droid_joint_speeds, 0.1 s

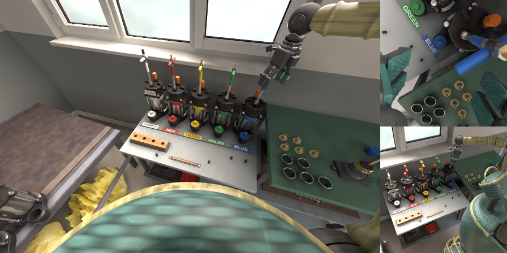R joints 141 53 42 106 -63 -80 12, 695 -355 472, 0 0 -100, 43 -90 0, 90. Torso joints 659. Base. Camera 127 1 822, 64 2 -77, 3 -100 0

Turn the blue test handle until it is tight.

[-0.16, 0.04, 0.28, 0.11, -0.03, -0.13, -1.75, 0.19, 0.003, 0.000, 0.000, 0.00]
